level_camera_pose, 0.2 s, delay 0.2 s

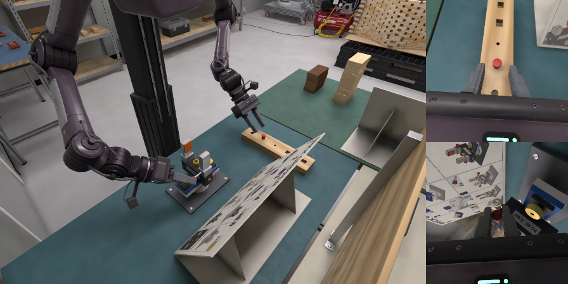R -74 535 407, 84 52 12, -51 71 49, 16. L 172 577 701, 53 67 -51, -69 0 -72, 38. Base. Camera 1455, -1 68 73, 100 2 0
R481634352584552512449571549016 L543644425553567449431500428038 B500500500

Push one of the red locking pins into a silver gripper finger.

R485634356584552512449571549000
